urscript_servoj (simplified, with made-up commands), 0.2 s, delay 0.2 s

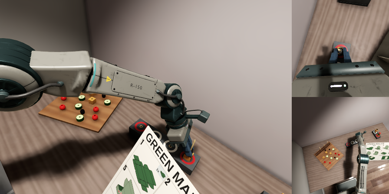R joints 26 67 6 50 -37 47 -112, 733 -385 75, 17 -47 -87, -94 -34 -1, 17. Torso joints 585. Base. Camera 363 -480 547, 61 51 -61, 68 -72 8
servoj([0.4575, 1.1639, 0.1032, 0.8769, -0.6485, 0.8171, -1.9613])
rq_move(216)
set_torso([0.585])
set_base([0.000, 0.000, 0.0000])

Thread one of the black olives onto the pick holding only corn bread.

servoj([0.4563, 1.1661, 0.1021, 0.8773, -0.6492, 0.8151, -1.9590])
rq_move(155)
set_base([0.000, 0.000, -0.0003])
